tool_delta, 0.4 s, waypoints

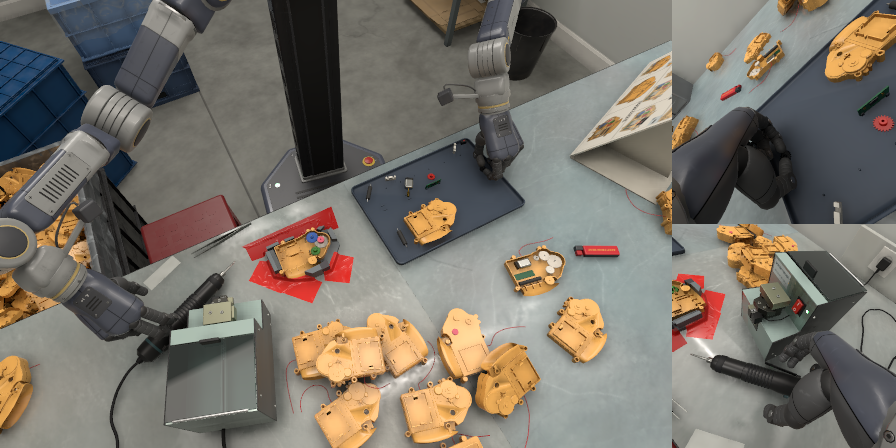R -337 656 236, 12 95 28, 73 10 -68, 60, tips 15 10 124, 23 84 125, 6 85 125, -10 40 66, -21 39 60. L 298 735 566, 0 100 -1, -33 1 94, 2, tips 18 -34 106, 18 -58 108, 7 -43 68, -9 -40 61, -21 -40 55. Base. Camera 738, -4 86 51, 100 4 0

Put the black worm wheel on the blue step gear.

R500500500501500499501t500500500i501500501m500500500r500500500l500500500 L502499484500500500498t500497498i500504498m500499497r500499497l500498497 B500500500
